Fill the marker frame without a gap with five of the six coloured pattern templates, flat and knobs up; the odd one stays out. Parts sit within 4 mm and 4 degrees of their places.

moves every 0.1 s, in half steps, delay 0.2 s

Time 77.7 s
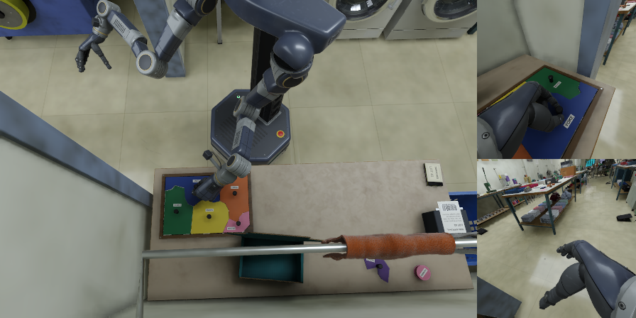C572 R346758436509571430401500488096t515488623i521606624m504606625r487607622l472604602e417731420 L458776312456586526553501585003t515465625i516439626m507455564r490457557l479459553e508764390

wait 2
Lt501496499i501504499
Lt500501500i500501500
L502496502t500502500i500499500
L502492500t500503500i500497500
L502480500t500503500i500496500
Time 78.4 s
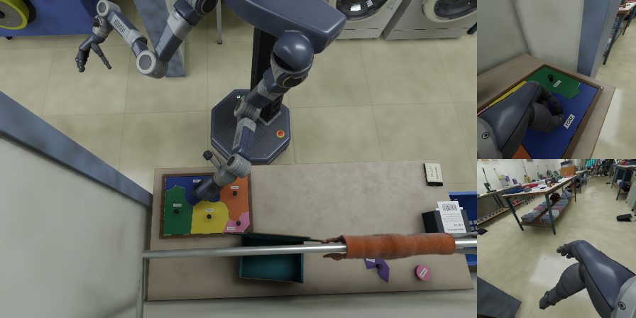C572 R346758436509571430401500488096t515488623i521606624m504606625r487607622l472604602e417731420 L458777312456586526553502585005t515466625i516438626m507455564r490457557l479459553e508764390

L504466502t500509500i499492500m500500502r500500502l500500502
L514448509t500516500i499486500m500501505r500502504l500500503
L529434517t500522500i499480500m499501507r500500504l500501503
L551432528i500486499m499501507r500502506l500500503
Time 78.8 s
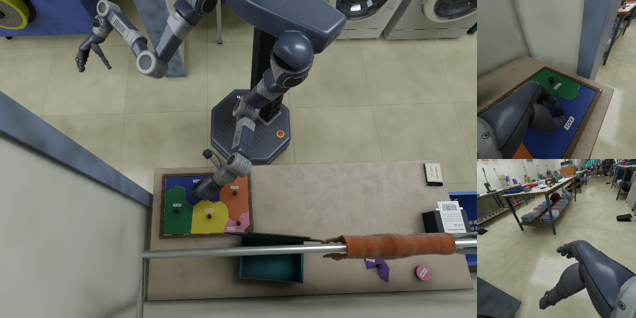C572 R346758436509571430401500488096t515488623i521606624m504606625r487607622l472604602e417731420 L459771312456586526553502585014t515473625i516431626m507455565r490458559l479459553e506762388

L568438537l500500502
L572448539l500500502e496498490
L566460537i500499500m500500501
R502498500 L549472528r500500501
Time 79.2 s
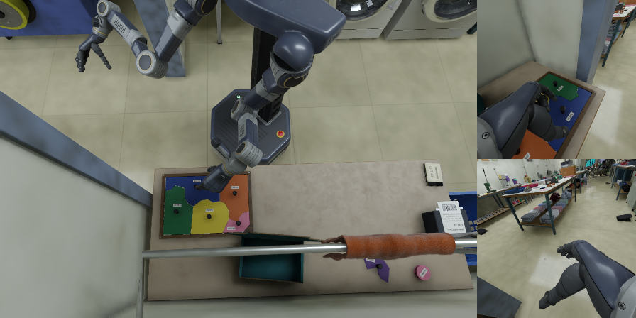C572 R346758436509571430401500488096t515488623i521606624m504606625r487607622l472604602e417731420 L470757318456586525553502585041t515492625i515415625m506457573r490460565l478459557e505762386

L535482518l500501501
L519490511
hold
L502500500l501500501
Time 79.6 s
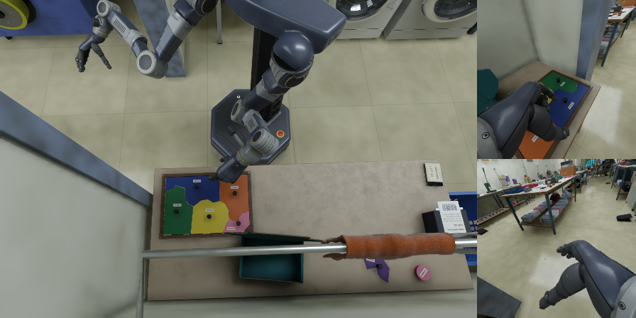C572 R346758436509571430401500488096t515488623i521606624m504606625r487607622l472604602e417731420 L479752324456586525553502585042t515492625i515414625m506457574r490460566l478460558e505762385

hold
Ll501500501
hold
hold
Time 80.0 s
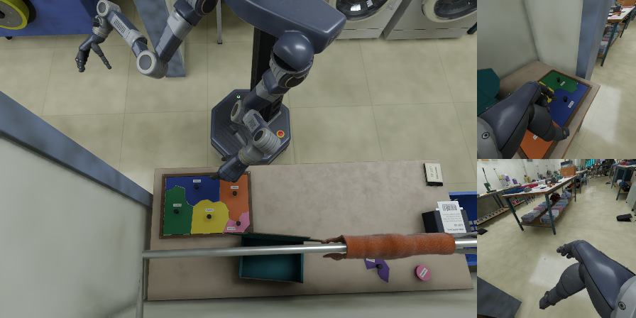C572 R346758436509571430401500488096t515488623i521606624m504606625r487607622l472604602e417731420 L480751324456586526553502585042t515492625i515414625m506457574r490460566l479460559e505762384

hold
hold
hold
hold
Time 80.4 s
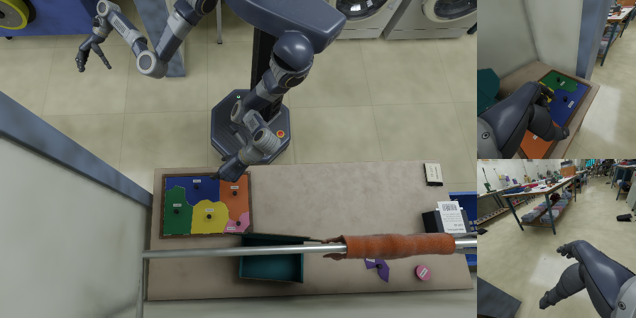C572 R346758436509571430401500488096t515488623i521606624m504606625r487607622l472604602e417731420 L480751324456586526553502585042t515492625i515414625m506457574r490460566l479461560e505762384

hold
hold
hold
hold
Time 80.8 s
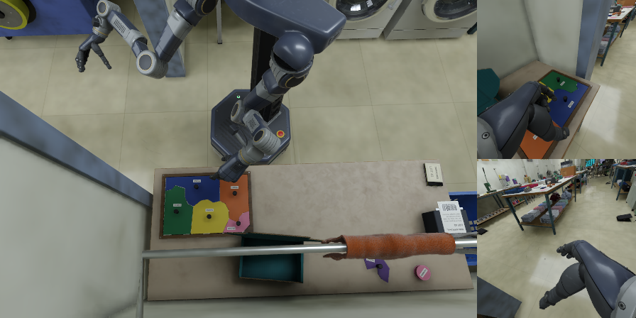C572 R346758436509571430401500488096t515488623i521606624m504606625r487607622l472604602e417731420 L480751324456586526553502585042t515492625i515414625m506457574r490460566l479461560e505762384

done
